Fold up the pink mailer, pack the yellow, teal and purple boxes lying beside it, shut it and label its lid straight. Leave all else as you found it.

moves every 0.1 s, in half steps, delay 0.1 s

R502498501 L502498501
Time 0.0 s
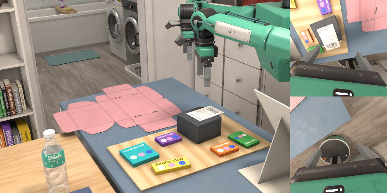C524 R544641688501600499493501600110e564599779 L546624564500600500493500600110e616583502

R502496501 L502494501
R501486502e500488500 L502486501e496486501
R501472502e500474500 L501472502e496472501
R504458501e500460500 L503458503e498458501
R504450501e499458498 L504448501e497456503
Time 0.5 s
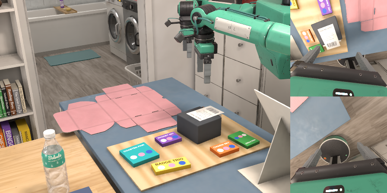C524 R544636688501600499493501600110e564594779 L546619564500600500493500600110e616578502

R502448501e499458498 L502448501e495458503
R502456501e499460498 L502456501e495460503
R502460501e498462499 L502458501e496462501
R501458502e500460500 L501456502e496458501
R501456502e500458500 L501456502e496456501
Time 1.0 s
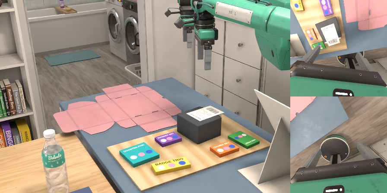C524 R544622688501600499493501600110e564583779 L546606564500600500493500600110e616567503

R501452502e498456499 L502454501e498454501
R502454501e499458498 L504454501e498456501
R502458501e499460498 L502456501e498458501
R502460501e498462499 L502460501e496460501
R502456501e498460499 L501456502e496458501
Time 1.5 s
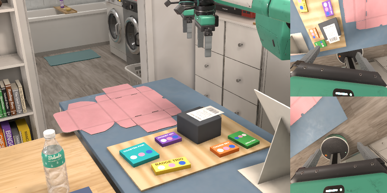C524 R544612688501600499493501600110e564572779 L546596564500600500493500600110e616555503

R504454501e500458500 L503454503e496456501
R503458503e500458500 L504458501e496456501
R501468502e500462500 L502468501e498460501
R502482501e500478500 L502480501e496474501
hold
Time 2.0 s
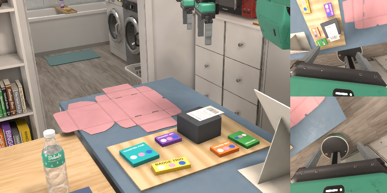C524 R544603688501600499493501600110e564562779 L546587564500600500493500600110e616545502

hold
hold
hold
L503496503
B502498503
B508491512
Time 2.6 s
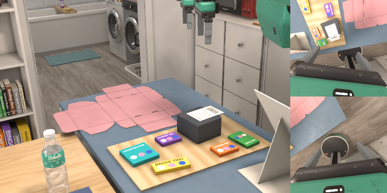C524 R544603688501600499493501600110e563562779 L547587564500600500493500600110e616545502

B517481525
B526471538
B533462550
B539457557
B542454562
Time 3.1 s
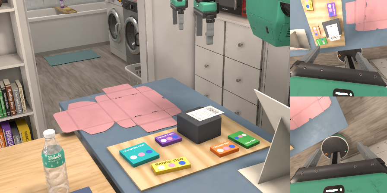C524 R527603685501600499480501598110e530562777 L546587562500600500481500598110e623545512

B542455561
B540457559
B534463551
B527470541
B518479528
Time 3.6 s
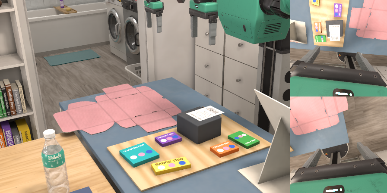C524 R501604675501600499460501592110e488562766 L544587559500600500461500592110e632545524

B509489514
hold
hold
hold
hold
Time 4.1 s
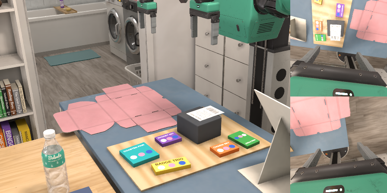C524 R498603673501600499457501590110e483561764 L546586558499600500457500590110e632545526

hold
hold
hold
hold
hold
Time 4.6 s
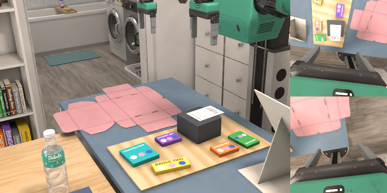C524 R498603673501600500457501590110e483562765 L545587558500600500457500591110e632545526

hold
R475532476494500498484 L465542506500500500484
R452564448491500495469 L428584508500500500469
R437582434489500494500 L410606509
R434582432486500495480 L407606509500500500483e405516508
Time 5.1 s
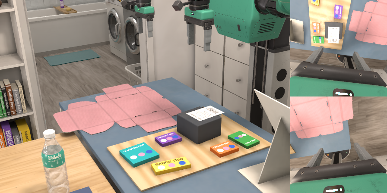C524 R491612666503600496457505590079e482568760 L536598559500600500457500591079e620548526

R439580435486500495500 L413604511
R442578438486500495485 L415602513499498502484
R442578435486500495500 L416604511
R440578434485500496484 L413604509499500502484e405542525
R440580434487500497500 L410606509e402546533
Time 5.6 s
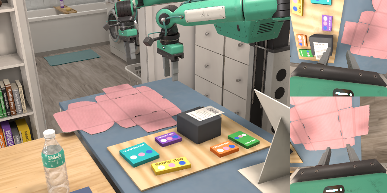C524 R474633648509598485458518589037e481581749 L512626562501600500457500590037e596556531

R439578435487500497485 L411604510499500502485e401552540
R439578435486500495500 L413604511e407560545
R440578434486500495484 L411604510500500503484
R438576432485500496500 L411602510
R445574437487500497500 L420600509e415570568
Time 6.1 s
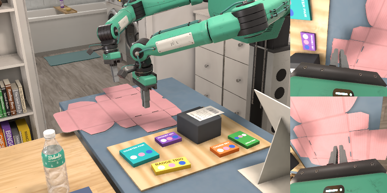C524 R458655631514596474459530586000e483593732 L488654565501600501457500590000e572572544

R465568460491500498500 L450584507e441558553
R488554486 L480560503e474540530
R500534500 L499536502
R504522501 L503520502
R502514501 L503516500
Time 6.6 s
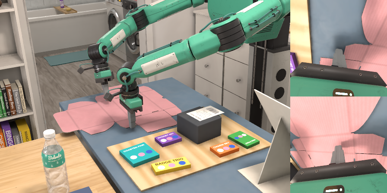C524 R451670625515594469459534585000e485600724 L479671566500600501457500590000e565581551

R500512500 L500514500
R500510500
R500508500 L500510500
R500504500
hold
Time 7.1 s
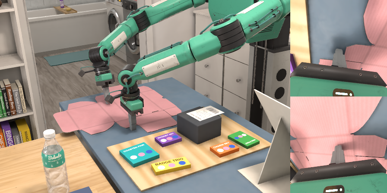C524 R451672624515594469459534584000e486601723 L479672566500600500457500590000e565582552

hold
R500508500
R500514500
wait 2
L498506509
L495504516
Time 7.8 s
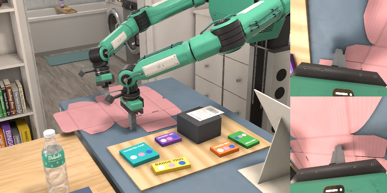C524 R451672624515594469459535584000e486601722 L479672566500600500457500590000e565582552

L492502524
L492500524
L496498515500500500500
R502512501 L497496513502500501500
L497486513508500503500
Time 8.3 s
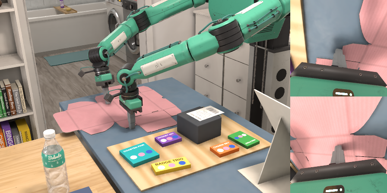C524 R451672624515594469459534585000e486601722 L478672569500600499456501590000e563582553

L496472515515502507500
L493464520524502511500
L490464523531500516500e531504476
L488468529534500518500e526510480
L483468535532502517500
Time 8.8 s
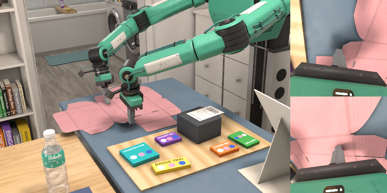C524 R451672625514594469459534585000e486601723 L478665571492598516457482589000e570581547

L479470547524502511500
L473474558515500507500
L468484564
L472486556
L474494553
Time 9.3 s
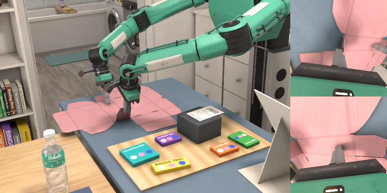C524 R451672625515594469459534585000e486601723 L472659583486594531459466585000e568583549

L475504552e466504532
L475520549e469510534
L480532543e472520534
L485544536e473530535
L488548526e480534533
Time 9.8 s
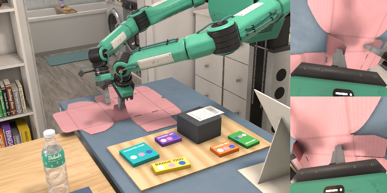C524 R451672625515594469459534585000e486601723 L466664595486594531459466585000e560586557

L495534514e485526523
L500516503e494512511
hold
L503498500
L503472500
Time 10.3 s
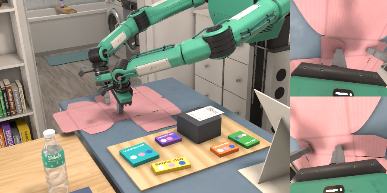C524 R451672625514594469459534585000e486601723 L465669598485594531459466585000e559588559

L500442500
L499424502
L500430500e499462492
L502456501
L502484501
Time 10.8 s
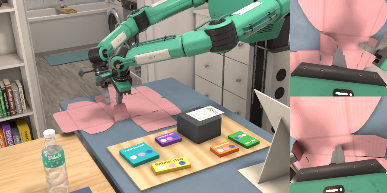C524 R451672625514594469459534585000e486601723 L464655598485594531459466585000e560580556

hold
hold
hold
hold
hold
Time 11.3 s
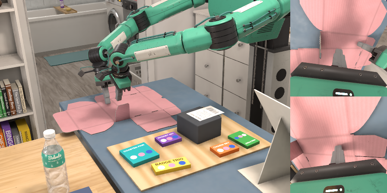C524 R451672625515594469459534585000e486601723 L465654598486594531459466585000e560580556

hold
R501482508504500501500 L534508521497504480525
R495458524508500503500 L564518542495508461540
R478458551514500508500 L559522548492510451500
R466478580521500511500 L541522539490508447533
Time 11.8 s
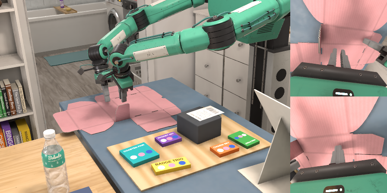C524 R449667628513595473458530586000e484597726 L472657603504596528457476587034e556580561

R458490591526500512500 L527524534490506447500
R456494590526500512500 L518526529491504450500
R459494587526500512500 L513536520494504468500
R461498584524500511500 L508542509497502488500e476532565
R478514551514500508500 L507536498
